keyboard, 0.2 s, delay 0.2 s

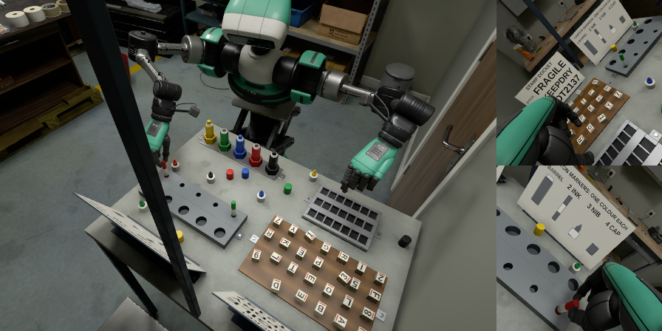R -249 682 618, 0 100 0, -43 0 -90, 2, tips 15 33 124, 16 57 125, 6 44 74, -10 40 66, -22 39 59. L 286 576 461, 0 100 0, 77 0 64, 26, tips 15 -18 125, 15 -76 125, 7 -43 74, -10 -40 66, -21 -40 59. Base. Camera 1639, 2 75 67, 100 -3 0

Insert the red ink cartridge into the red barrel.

R> d4 r26 w1 x2 middle 0 0 -3 ring 0 0 -3 little 1 -1 -1 L> x1
